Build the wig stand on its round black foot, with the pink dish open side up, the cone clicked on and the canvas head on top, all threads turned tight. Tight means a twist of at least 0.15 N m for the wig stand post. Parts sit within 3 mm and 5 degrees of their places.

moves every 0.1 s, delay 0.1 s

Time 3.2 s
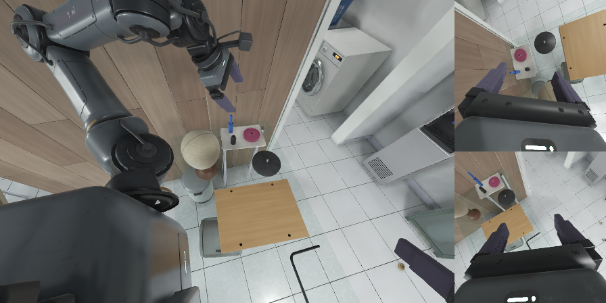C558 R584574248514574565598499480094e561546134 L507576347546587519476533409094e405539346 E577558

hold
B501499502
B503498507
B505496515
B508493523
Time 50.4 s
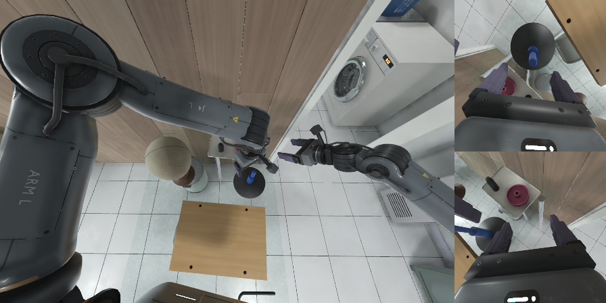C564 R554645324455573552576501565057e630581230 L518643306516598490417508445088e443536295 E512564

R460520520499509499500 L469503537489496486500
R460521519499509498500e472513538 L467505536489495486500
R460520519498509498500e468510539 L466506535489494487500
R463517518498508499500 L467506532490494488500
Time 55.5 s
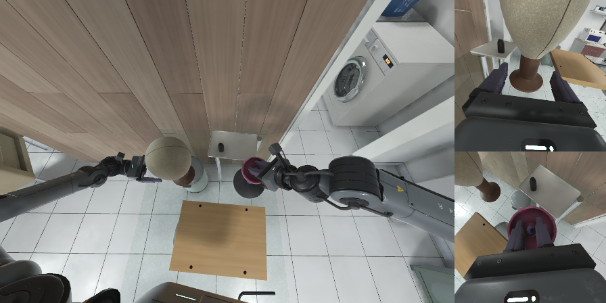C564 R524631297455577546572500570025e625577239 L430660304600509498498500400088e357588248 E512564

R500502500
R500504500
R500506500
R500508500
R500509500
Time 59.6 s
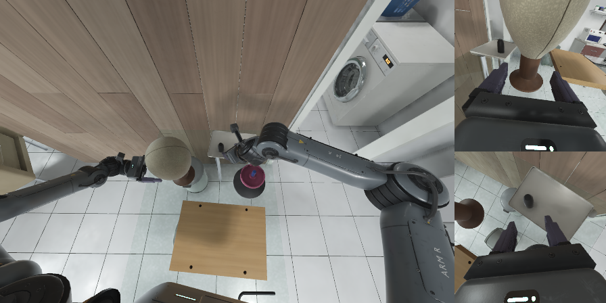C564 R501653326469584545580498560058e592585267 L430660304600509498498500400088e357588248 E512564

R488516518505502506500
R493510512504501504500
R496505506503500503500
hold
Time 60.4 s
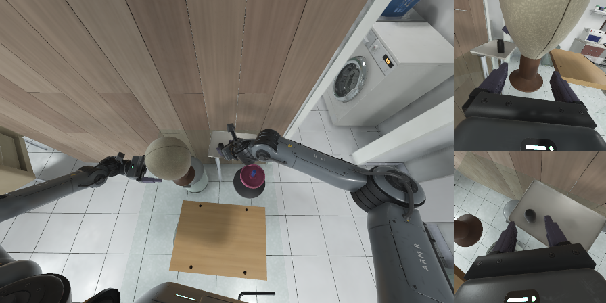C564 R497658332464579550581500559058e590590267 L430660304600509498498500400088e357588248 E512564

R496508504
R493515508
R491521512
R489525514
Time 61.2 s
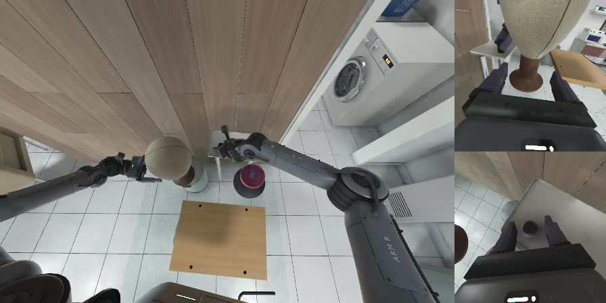C564 R490674341464579550581500559058e578598269 L430660304600509498498500400088e357588248 E512564

R498505503500500500460
R500502501
hold
R500500500
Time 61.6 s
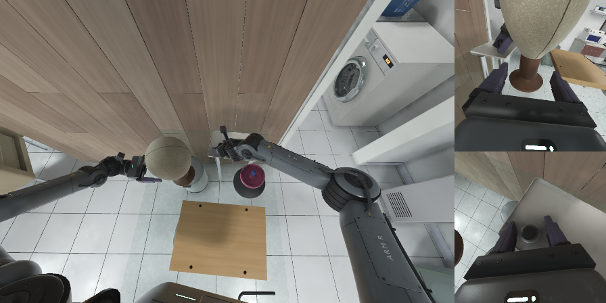C564 R490675342464579550581500559058e577598269 L430660304600509498498500400088e357588248 E512564

hold
R500500500500500500460
R500500500500500500464
hold
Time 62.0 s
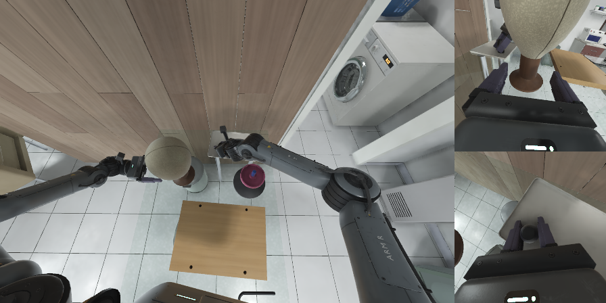C564 R489675342464579550581500559031e577598269 L430660304600509498498500400088e357588248 E512564

hold
R501495499
R502488497
R505479494
R509472489
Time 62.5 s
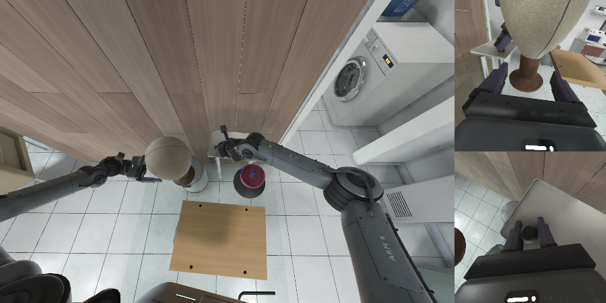C564 R490672341464579550581500558031e580596269 L430660304600509498498500400088e357588248 E512564

R514466484
R517463479
R520462476
R522463474499499500500
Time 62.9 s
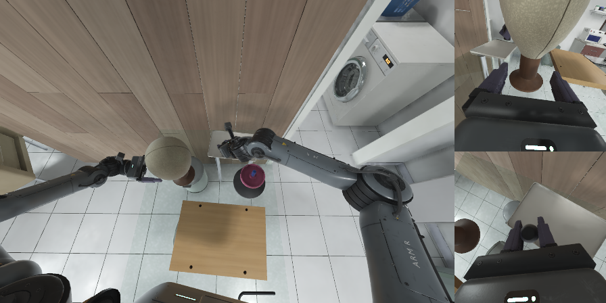C564 R497656333464578550581500558031e592589266 L430660304600509498498500400088e357588248 E512564

R523464473
R523465472
R524468470
R525471469e528480483
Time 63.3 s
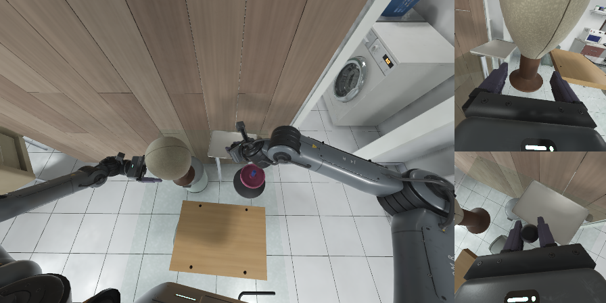C564 R507640321463579550581500559031e605581260 L430660304600509498498500400088e357588248 E512564

R526476467e528482480
R526483466e529488477
R523490468500499500500e524493476
R518496473e520496479
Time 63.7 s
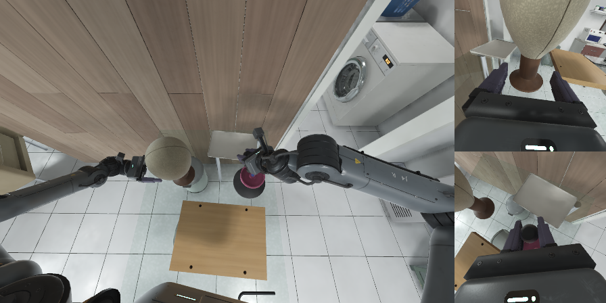C564 R518631306463579550581500559031e617575251 L430660304600509498498500400088e357588248 E512564

R512501481
R508503488
hold
R501501499
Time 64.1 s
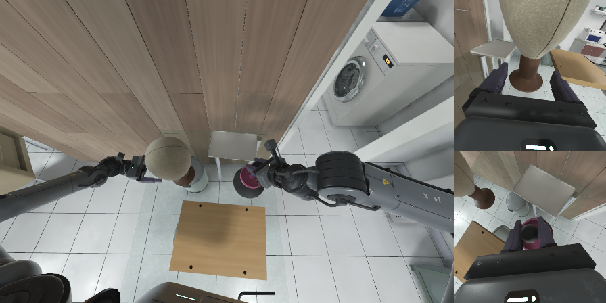C564 R523631299463579550580500560031e621575246 L430660304600509498498500400088e357588248 E512564

hold
hold
R500502500 L505501500
R500504500 L512502500
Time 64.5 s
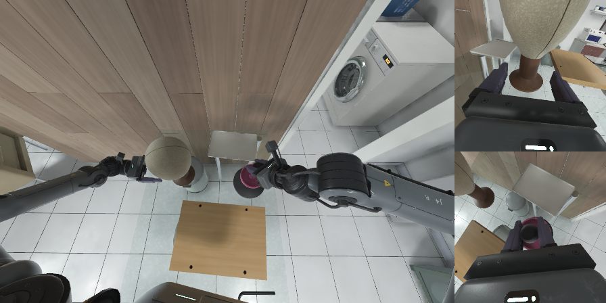C564 R523631299463579550580500560031e621576246 L430660304600509498498500400088e357588248 E512564

R500507500 L521503499
R500509500 L529504499
R501510500 L535505499
R501510501 L536505500500500500473
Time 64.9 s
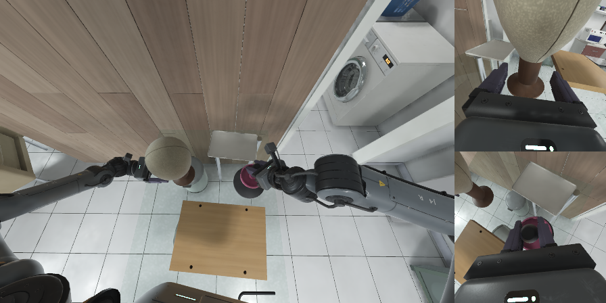C564 R523635298463579549580500560031e621578245 L441662304600509498498500400088e359591251 E512564

R500511500 L532505500
R500511500 L525504499
R500511500 L516503499
R500510500 L508502500
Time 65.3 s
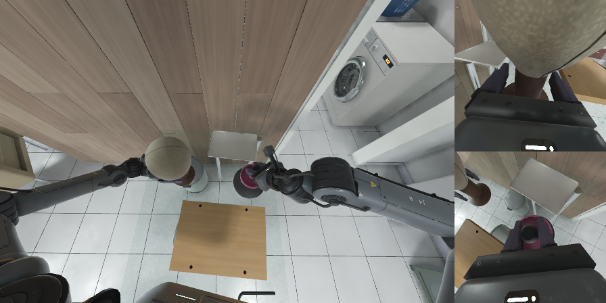C564 R523640299463578550580500560031e621581244 L454664304600509498498500400062e362594254 E512564

R501511499 L503500500
R501514499
R500516499
R500517499
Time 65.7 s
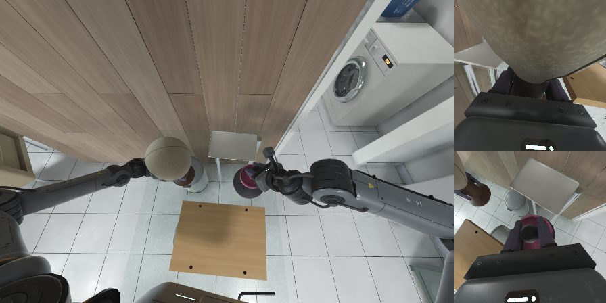C564 R523640299462578550580500560031e621582244 L455664304600509498498500400061e362595254 E512564

R500518499
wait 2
R500515500
R500512500
R501507500
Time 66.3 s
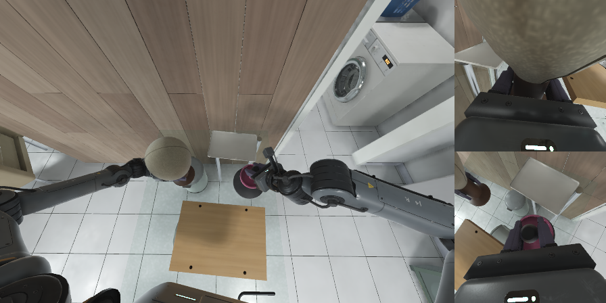C564 R523640299463578550580500560031e621582244 L455664304600509498498500400061e362595254 E512564

R501503500
R500500500
R500498500
L501500500
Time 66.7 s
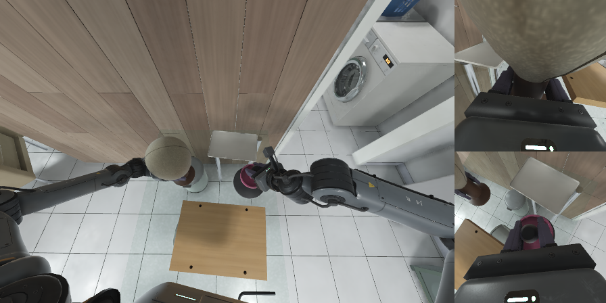C564 R523640299463579550580500560031e621581244 L455664304600509498498500400061e362594254 E512564

hold
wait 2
R501498500500500500513 L500500500500500500497
hold
hold
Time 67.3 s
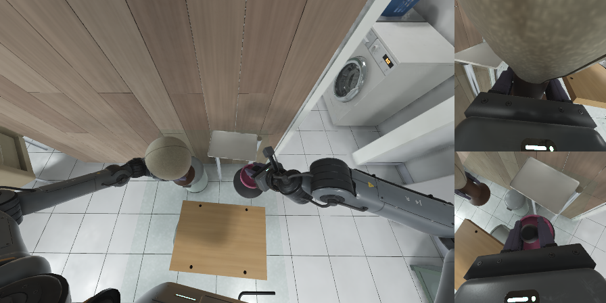C564 R523640299463578550580500560031e621581244 L455664304600509498498500400061e362595254 E512564

hold
R500501499 L500501500500500500497
hold
R501500499499499500536 L501499500500500500497
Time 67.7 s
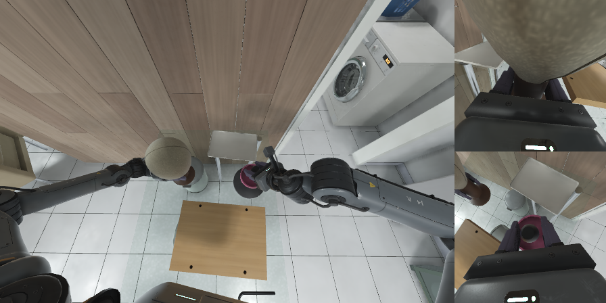C564 R523639299463578550580500560044e621581244 L455664304600509498498500400058e362595254 E512564

R502498497498498500500 L503496499500500500497
R505497493497496501500 L507490499500500500497
R508497489496493502500 L512483500500499500497
R514498485496490503500 L517477499500499499497
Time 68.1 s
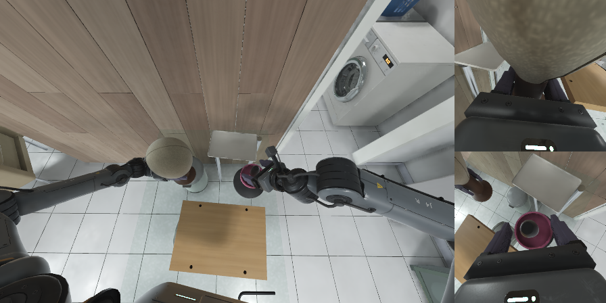C564 R526638296459580544576504565080e624580240 L458660304600509499499500400055e361593254 E512564

R522499483496487504500 L522473498501500499497
R529499484498486505500 L527469498501500500497
R535498487501486506500 L532466498500499500497
R539495488504488507500 L534465498500499499497
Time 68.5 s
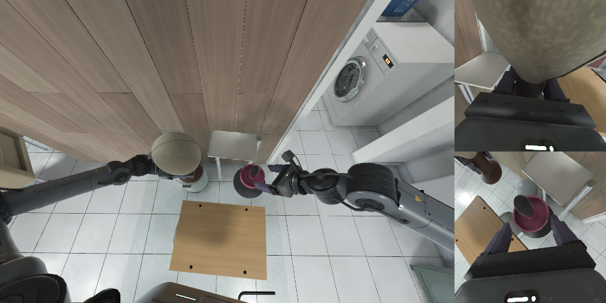C564 R538637289445577532561510579080e634578221 L470647303600510500500500400053e360589254 E512564

R542492489508491507500 L535465498500500499497
R539490490510493506500 L535464498500500499497
R533491491510496505500 L535464498501499499497
R525493493508499503500 L534463499501499499497
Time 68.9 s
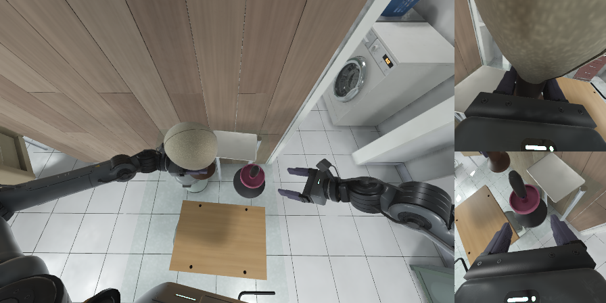C564 R555633284435567535551504586080e640574196 L486632302600509501501500400051e362589257 E512564

R516495494506500502500 L532461500500499499497
R508497497 L531461501500499499497
R503500498501500500500 L531462500501500499497
L531464500501500499497
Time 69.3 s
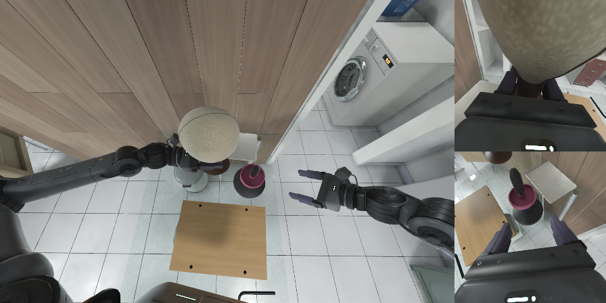C564 R560632282434564539551500586080e640572189 L500616301600509502502500400049e366590263 E512564

L533469498500499499497e516502521
L536476496500499499497e521505524
L539484494501499499497e525510525
L539493493501499499497e529513524
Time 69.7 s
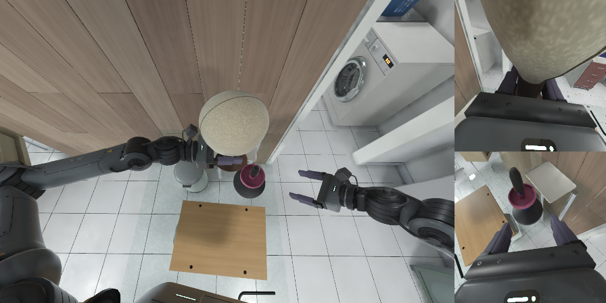C564 R560632282434564539551500586080e640572189 L516605299600509503503500400047e374592273 E512564

L537500492500499499497
L533504493500499499497
L527507494500500499497
L519506495500500500497
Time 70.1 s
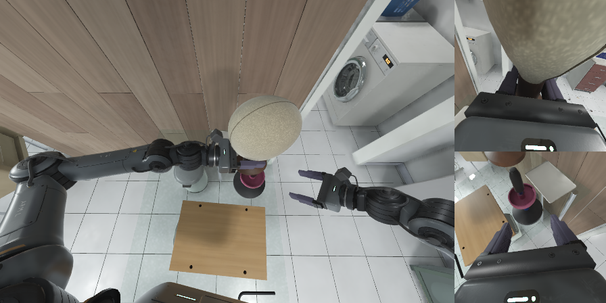C564 R560632282434564539551500586080e640572189 L531608296600509504504500400046e386598281 E512564

L512505497500500500497
L507503499500500500497
L503501500500500500497
L500498500500500499497
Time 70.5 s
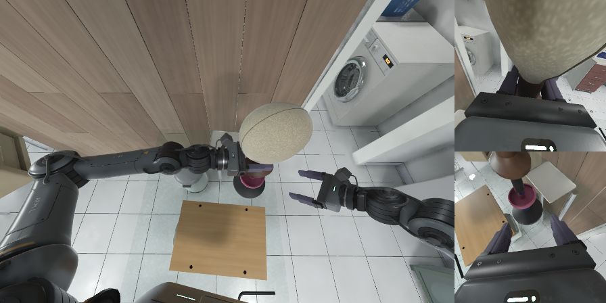C564 R560632282434564539551500586080e640572189 L534609295600509504504500400045e389600282 E512564

L500498500500500499497
L500499500500500500497
L500500500500500500496
L500502500500500500508
L500506499
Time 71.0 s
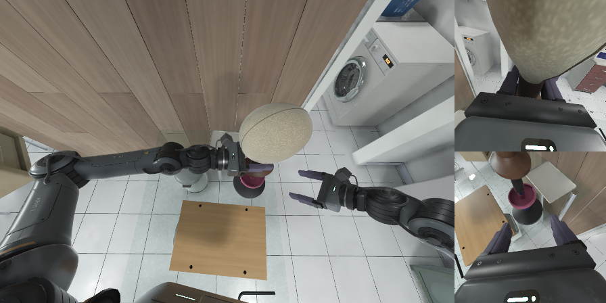C564 R560632282434564539551500586080e640572189 L534609295600509504504500400044e389601282 E512564

L500508499
L500509499
L500508500
L500507501
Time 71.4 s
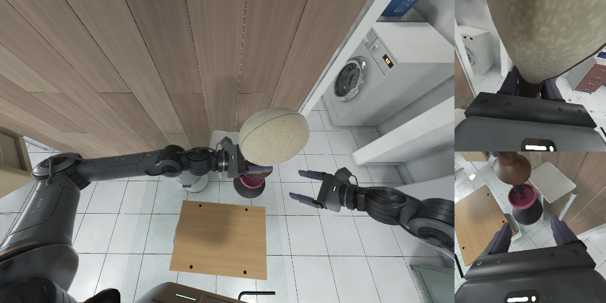C564 R560632282434564539551500586080e640572189 L534613295600509504504500400044e389603281 E512564

L500506500
L500505499
L500507499500500500508
L500509500499500500508
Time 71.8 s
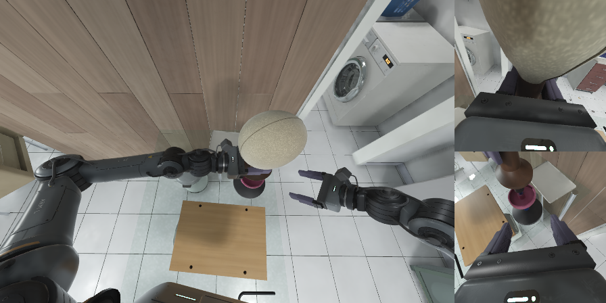C564 R560632282434564539551500586080e640572189 L534615295600508504504501400047e389603280 E512564

R500500500 L500514500499500501508
L500517499
L499519499499500502508
L499520499499500501508
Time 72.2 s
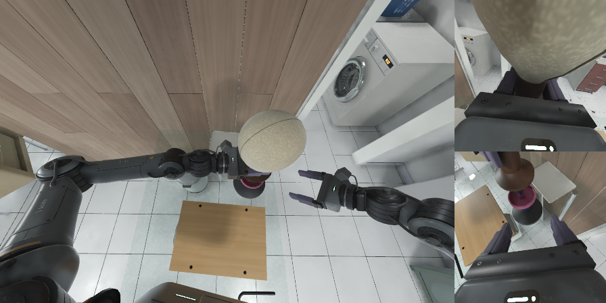C564 R560632282434564539551500586080e640572189 L534618295600508504504501400053e390605280 E512564

L499519500499499501508
L499510500499499500508
L499506499500500500508
L500505499500500500508
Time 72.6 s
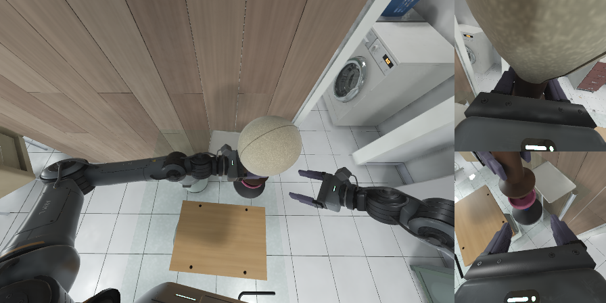C564 R560632282434564539551500586080e640572189 L534622295600508504504500400056e390607279 E512564

L500503500499500501500
L499501500499500501508
hold
L499500499
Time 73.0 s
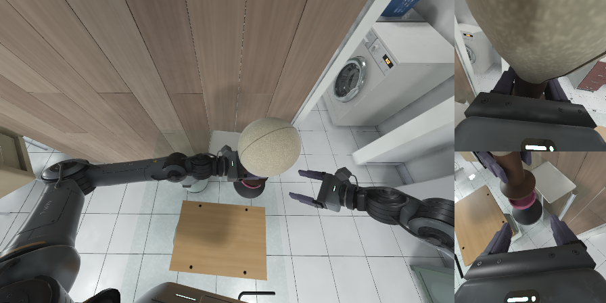C564 R560632282434564539551500586080e640572189 L534623295600509504504500400057e390607279 E512564

L499501499500500500517
hold
hold
hold
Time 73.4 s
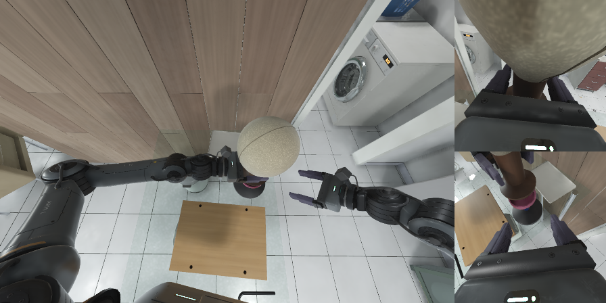C564 R559632282434564539551500586080e640572189 L533624295600509504504500400074e390607279 E512564

L497500500500500500520
L492500500
L483500500
L473500499
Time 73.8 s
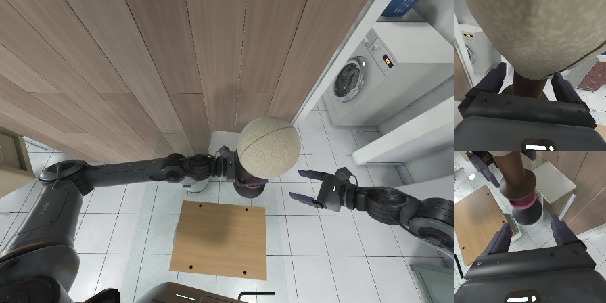C564 R560632282434564539551500586080e640572189 L531624295600509504504500400094e386606277 E512564

L463500498
L456500498e465478478
L455500498
L460500499
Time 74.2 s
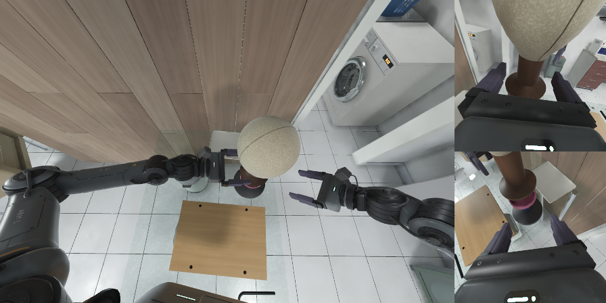C564 R559632282434564539551500586080e640572189 L514624294600509505505500400094e372597267 E512564

L469500499
L479500499
L489500499
hold
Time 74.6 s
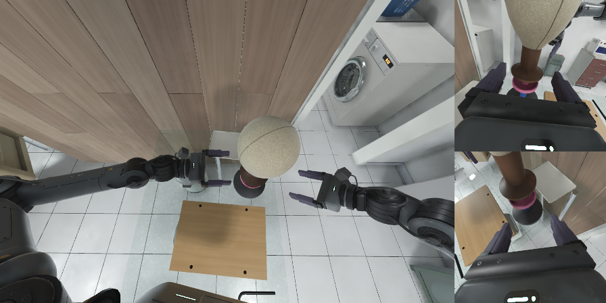C564 R559632282434564539551500586080e640572189 L501624293600509505505500400094e365592261 E512564

hold
hold
hold
hold
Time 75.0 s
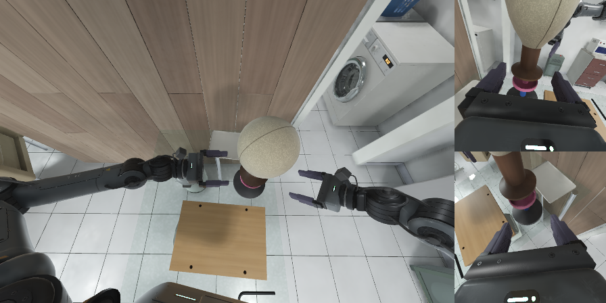C564 R560632282434564539551500586080e640572189 L501624293600509504504500400094e365592261 E512564

hold
hold
hold
hold
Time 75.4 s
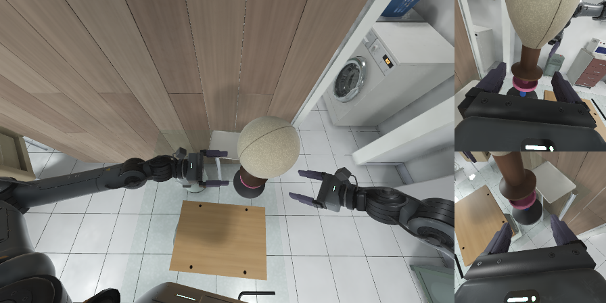C564 R559632282434564539551500586080e640572189 L501624293600509504504500400094e365592261 E512564

done
